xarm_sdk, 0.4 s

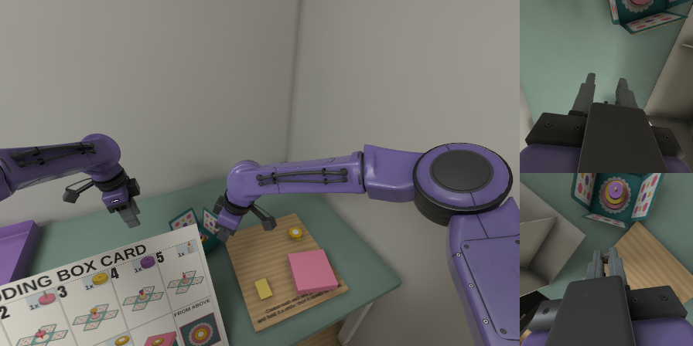R 548 20 133, 14 30 -94, 91 -42 0, 11. L 629 266 148, 2 -6 -100, -97 -24 0, 35. Base. Camera 136 -12 640, 79 -12 -61, -15 -99 0
right.set_servo_cartesian([548.0, 20.3, 133.5, -179.8, -19.4, 65.4])
right.set_gripper_position(103)
left.set_servo_cartesian([629.0, 265.8, 148.3, -179.8, -3.7, -76.2])
left.set_gripper_position(312)
base.move(0.0, 0.0, 0.0)

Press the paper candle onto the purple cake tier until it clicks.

right.set_servo_cartesian([616.9, 100.2, 129.6, -180.2, -20.2, 57.0])
right.set_gripper_position(50)
left.set_servo_cartesian([629.1, 265.6, 148.2, -179.8, -3.7, -76.2])
